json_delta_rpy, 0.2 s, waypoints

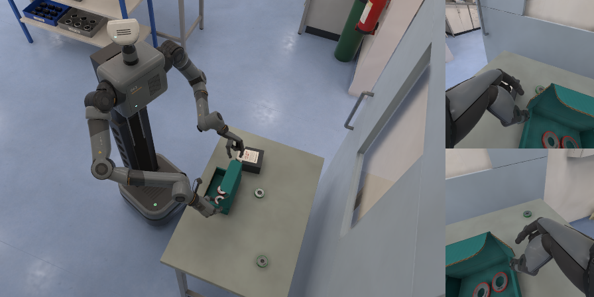R 679 -104 168, 2 67 -74, 96 -22 -17, 22, tips 17 19 123, 26 72 125, 6 43 74, -13 40 66. L 564 173 169, 49 -46 -74, -54 -83 16, 21, tips 16 -20 123, 26 -72 124, 6 -44 74, -13 -40 66. Base. Camera 1119 -667 1712, -34 44 -83, 75 66 5

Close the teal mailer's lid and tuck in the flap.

{"right": {"position": {"x": 12.4, "y": -6.6, "z": -0.6}, "rotation": {"roll": -2.6, "pitch": -3.0, "yaw": 8.1}, "grip": 0.24, "thumb": {"thumb_x": 0.1, "thumb_y": -0.1, "thumb_z": 0.0}, "index": {"index_x": -0.1, "index_y": 1.8, "index_z": -0.1}, "middle": {"middle_x": 0.0, "middle_y": 0.1, "middle_z": -0.2}, "ring": {"ring_x": -0.1, "ring_y": 0.0, "ring_z": 0.1}}, "left": {"position": {"x": 5.1, "y": 14.2, "z": 2.4}, "rotation": {"roll": 4.0, "pitch": -0.2, "yaw": -8.0}, "thumb": {"thumb_x": 0.1, "thumb_y": 0.1, "thumb_z": 0.0}, "index": {"index_x": -0.4, "index_y": -0.3, "index_z": -0.1}, "middle": {"middle_x": 0.0, "middle_y": 0.0, "middle_z": 0.1}, "ring": {"ring_x": -0.1, "ring_y": -0.1, "ring_z": -0.2}}}
